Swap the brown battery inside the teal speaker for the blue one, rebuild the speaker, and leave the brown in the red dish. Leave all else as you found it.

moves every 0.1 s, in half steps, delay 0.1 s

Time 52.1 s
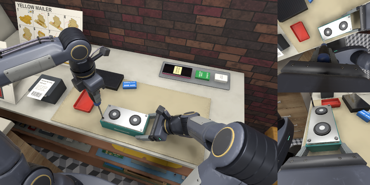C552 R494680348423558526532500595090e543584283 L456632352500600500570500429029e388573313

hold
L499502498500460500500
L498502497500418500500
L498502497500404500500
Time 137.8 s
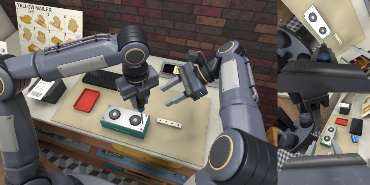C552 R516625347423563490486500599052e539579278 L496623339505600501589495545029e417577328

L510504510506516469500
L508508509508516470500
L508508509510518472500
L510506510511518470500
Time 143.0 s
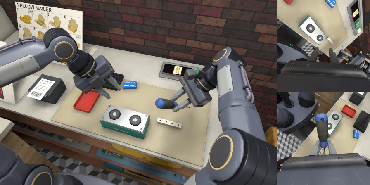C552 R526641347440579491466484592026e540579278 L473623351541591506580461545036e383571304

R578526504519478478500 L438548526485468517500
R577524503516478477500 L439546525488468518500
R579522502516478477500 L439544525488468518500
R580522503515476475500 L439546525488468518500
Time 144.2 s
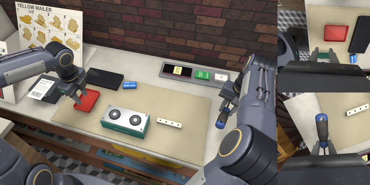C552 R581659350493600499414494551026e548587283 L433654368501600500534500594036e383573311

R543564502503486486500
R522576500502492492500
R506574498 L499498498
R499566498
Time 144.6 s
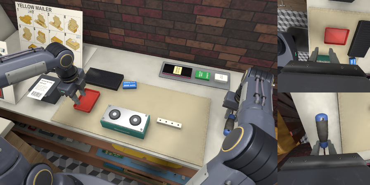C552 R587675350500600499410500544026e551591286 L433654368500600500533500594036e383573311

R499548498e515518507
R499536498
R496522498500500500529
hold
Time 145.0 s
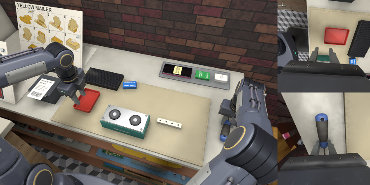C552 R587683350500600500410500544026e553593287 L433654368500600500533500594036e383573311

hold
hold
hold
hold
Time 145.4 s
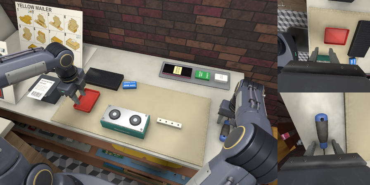C552 R587684350500600499410500544055e553593287 L433654368500600500533500594036e383574311

R500486500
R500464500
R499438498
R496414498
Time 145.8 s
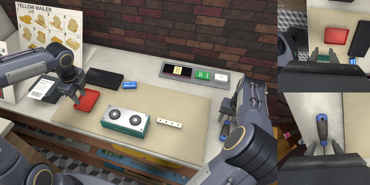C552 R587679350500600499410500544055e552593287 L433654368500600500533500594036e383574311

R477414499500492500533
R450432501500478500500
R427460499500466500500
R418482501500464500500
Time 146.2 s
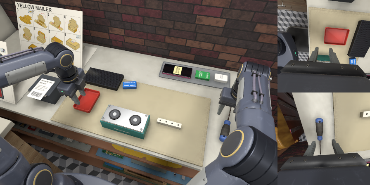C552 R579663351500600500406500534055e548587282 L433654368500600500533500594036e383574311

R415490500500462500500
R413494501500462500500
R415494500500462500500
R415494500501462502500
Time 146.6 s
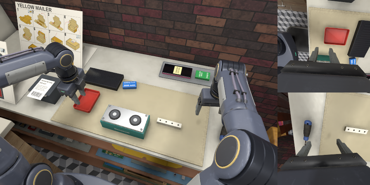C552 R559661351501600500400501502088e542581277 L433654368500600500533500594036e383574311

R415492500501462502500
R413494501500462500500
R416494502500464500500
R416494502498462501500
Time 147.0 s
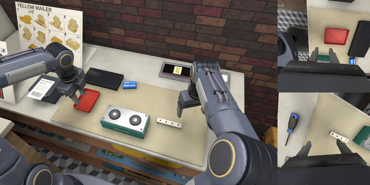C552 R540660352500600500404500474088e538578276 L433654368500600500533500594036e384574311

R418494501498462501500
R417494499500464500500
R417492499501464502500
R415492500501462502500
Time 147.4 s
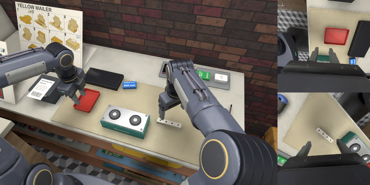C552 R522659352500600500415500448088e535577278 L433654368500600500533500594036e384574311

R415494500500462500500
R415494500500462500500
R416494502500462500500
R416494502500462500500
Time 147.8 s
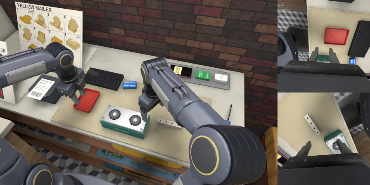C552 R503657353500600500434500425088e531577282 L433654368500600500533500594036e384574311

R417494499501464502500
R417494499501464502500
R421494501500464500500
R430494500500468500500
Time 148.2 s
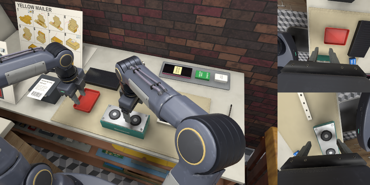C552 R485656353500600500457500409088e525579289 L433654368500600500533500594036e384574311

R448496499501478502500
R476498500501490502500
hold
R502498496500500500500
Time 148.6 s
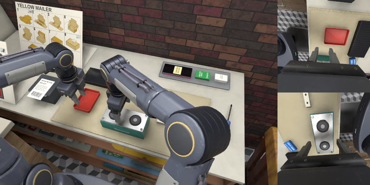C552 R478656353500600500467500406088e523579291 L433654368500600500533500594036e384574311

hold
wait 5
R502498499 L503498498
hold
hold
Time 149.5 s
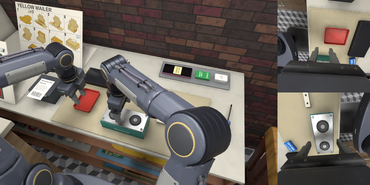C552 R478656353500600500467500406088e523579291 L433654368500600500533500594036e384574312

R501500497
hold
R501502497
R501518497
R503536498
R503548498500498500500
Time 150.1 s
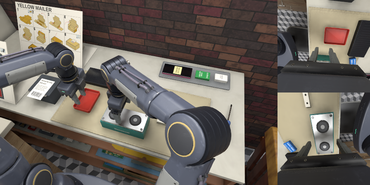C552 R478659353500600500467500406088e523580292 L433654368500600500533500594036e384574312

R502548496
R501542497
R501530497
R501516497
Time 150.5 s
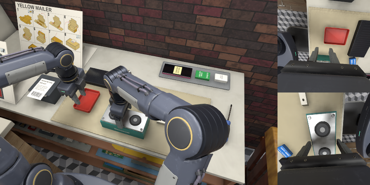C552 R478669353500600500468500405088e523582295 L433654368500600500533500594036e384574312

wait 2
R502504499
R502502499500500500460
R502502499500500500460
R502502499500500500460
hold
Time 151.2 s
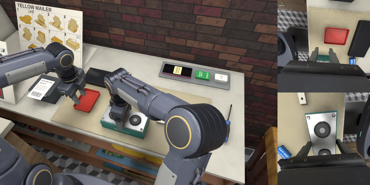C552 R478669353500600500468500405088e523582295 L433654368500600500533500594036e384574312

hold
R501502497500500500460
R501502497500500500490
R501502497500500500490
R501502497500500500490
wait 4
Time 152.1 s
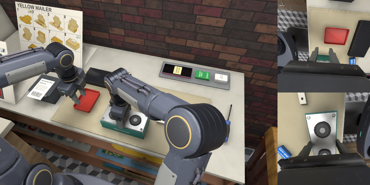C552 R479669353500600500468500405080e523582295 L433654368500600500533500594036e384574312

R501496497
R501490497
R501480497
R499474498
R499472498
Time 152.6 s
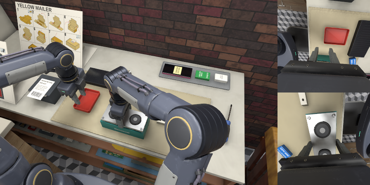C552 R479667353500600500468500405080e523581294 L433654368500600500533500594036e384574312

R501470497
R502478499
hold
hold
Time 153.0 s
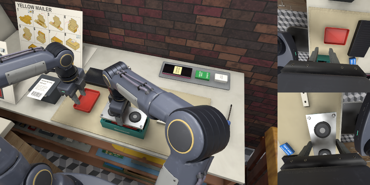C552 R479662353500600500468500405080e523580293 L433654368500600500533500594036e384574312

hold
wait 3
R520492491e518498490
R542488483500502500500
R554490483500514500500
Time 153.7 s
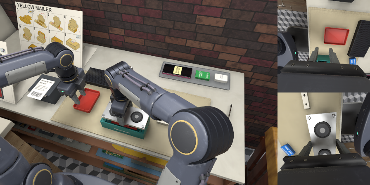C552 R482662352500600500468500405080e525580292 L433654368500600500533500594036e384573312

R559490486500526500500
R550494492500532500500
R537498497500536500500
R530498498500538500500
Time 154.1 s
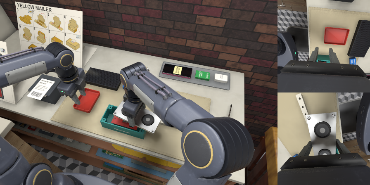C552 R493661350500600500449500414080e529578285 L433654368500600500533500594036e384573312

R530498498500538500500
R533498499500538500500
R530498498500536500500
R530498498500538500500
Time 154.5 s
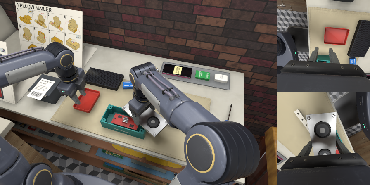C552 R501661350500600500424500435080e530577282 L433654368500600500533500594036e384573312

R532500500500538500500 L505500497
R532498500500538500500 L524504489
R532498500500538500500 L548508482
R532498500502538499500 L574512473e515512543
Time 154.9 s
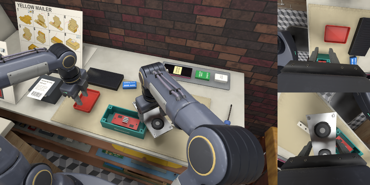C552 R508661350499600500408499460080e531576280 L439655366500600500533500594036e385574314

R532498500502536499500 L591516466e523516555
R530498498500536500500 L598518462
R530498498500538500500 L600518462
R530498498500538500500 L599516464
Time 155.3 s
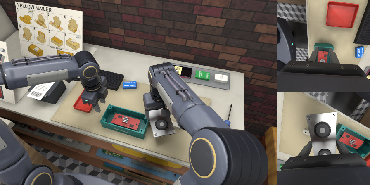C552 R514661351500600500401500484080e531576279 L457659360500600500533500594036e389576323

R530498498500538500500 L597516465
R529500500500536500500 L577514471
R530506501500538500500 L559510476
R529520500500536500500 L530504487
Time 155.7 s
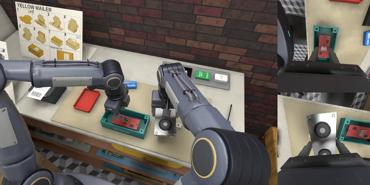C552 R521662351500600500401500517080e532576278 L477662353500600500533500594036e405580335

R526536499500532500500 L508502494
R514548500500520500500
R504554499
R499546498
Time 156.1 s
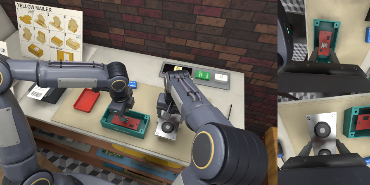C552 R525673351499600500405500532080e532578282 L479663352500600500533500594036e406581335

R498532497500500500512
R498516497
hold
hold
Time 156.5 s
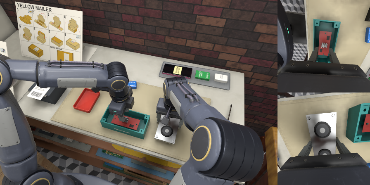C552 R525677351500600500405500532087e533579284 L478663352500600500533500594036e405581335

hold
hold
R499494498
R499478498
R499458498
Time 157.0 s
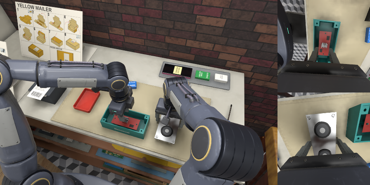C552 R525677351499600500405500532092e533579284 L478663352500600500533500594036e405581335

R497442499500502500500
R493440497502508503518
R488458496504518509500
R484482494502528513500
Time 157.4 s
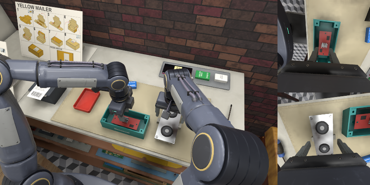C552 R524665351497600501407497536095e532576277 L478663352500600500533500594036e406581335

R482494495501532516500
R479498495502532518500
R479498495502534518500
R479498495500534517500
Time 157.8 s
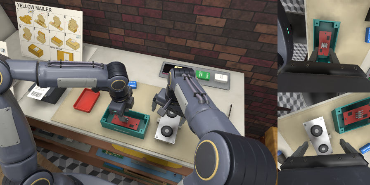C552 R521664350487599504417487554110e532575276 L478663352500600500533500594036e406581335

R481498494500532517500
R481498494498532518500
R482496495498532518500
R481498496496530519500
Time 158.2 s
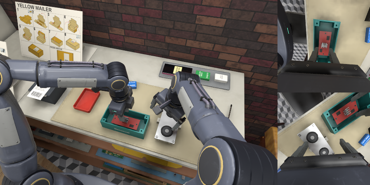C552 R516664349474596509439477576110e533575272 L478663352500600500533500594036e406581335

R479498495496530519500
R479498495495532521500
R481496494495530521500
R482496495494528519500
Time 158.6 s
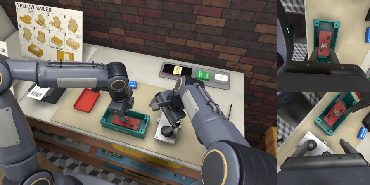C552 R512664349464592512460473587110e534575271 L478663352500600500533500594036e406581335

R481496494492528520500
R479498495490528521500
R479496495490528521500
R481496494490528521500
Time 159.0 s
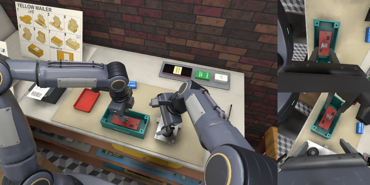C552 R508663348453587516484474595110e535575269 L478663352500600500533500594036e406581335

R481496494489528522500
R481498494488526521500
R482498495486524522500
R481498494487524523500
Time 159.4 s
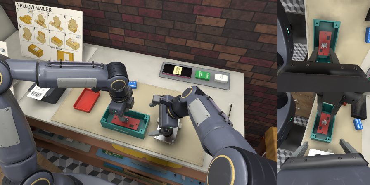C552 R504663347442579520511483598110e536575268 L478663352500600500533500594036e406581335

R481506494486524522500
R482516495486524522500
R485528496490516517500
R493534497494508509500
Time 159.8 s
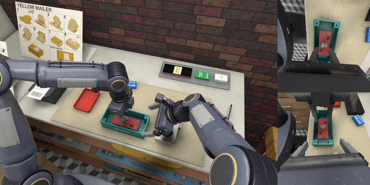C552 R500665346433571523530497595110e538576270 L478663352500600500533500594036e406581335

R496524498
hold
L499498498
hold
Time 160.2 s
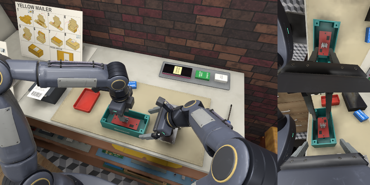C552 R499669346432569523532500595110e539577272 L478663352500600500533500594036e406581335

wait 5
R497498499 L497498499
hold
hold
L499500498
hold
L499502498
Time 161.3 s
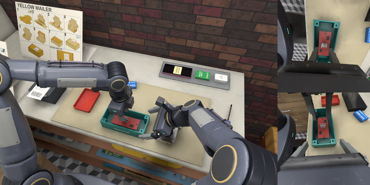C552 R499669346432569523532500595110e539577272 L478663352500600500533500594036e405581335

L500514500
L501528502
L500536500
L500538500
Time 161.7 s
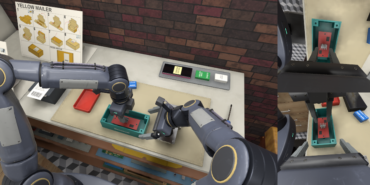C552 R499669346432569523532500595110e539577272 L479667353500600500533500594036e406581336

L499536498
L499532498
L499516498
L499504498
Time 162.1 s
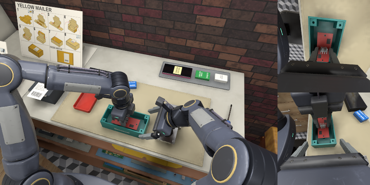C552 R499669346432569523532500595110e539577272 L479675353500600500533500594036e408584339

hold
L499498498500500500494
hold
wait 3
L499500498500500500494
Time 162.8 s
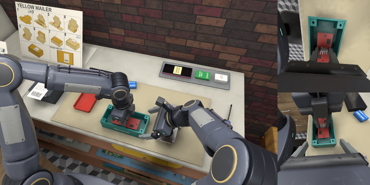C552 R499669346432569523532500595110e539577272 L479675353500600500533500594030e408584339

hold
L499500498500500500494
hold
L499498498500500500494
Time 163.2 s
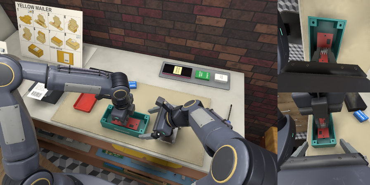C552 R499669346432569523532500595110e539577272 L479675353500600500533500594023e408584339

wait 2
L499488498
L499478498
L499466498
L500460500
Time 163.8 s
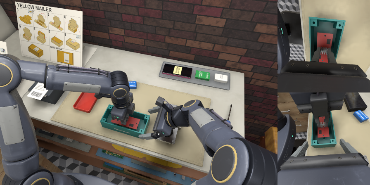C552 R499669346432569523532500595110e539577272 L478672353500600499533501594023e407582338

L500462500
L499470498
L499482498
hold
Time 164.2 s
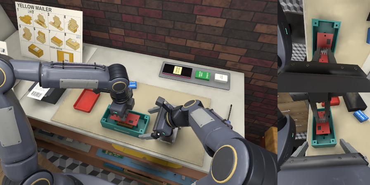C552 R499669346432569523532500595110e539577272 L479665353500600499533500594023e406581336

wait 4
L499498498
hold
hold
L503494515
L507490534
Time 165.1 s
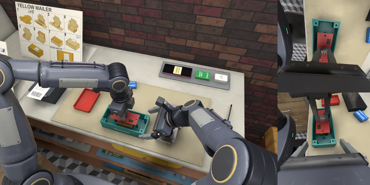C552 R499669346432569523532500595110e539577272 L479664354500600500533500594023e407581336

L512492557
L518496575
L520504586e528536544
L520512581e529540543
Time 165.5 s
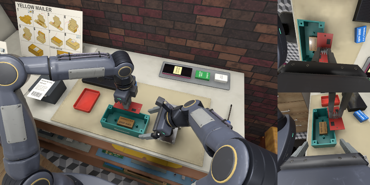C552 R499669346432569523532500595110e539577272 L483664370500600499533501594023e411587343

L514538563e526538538
L508562536
L503564515
L501550502
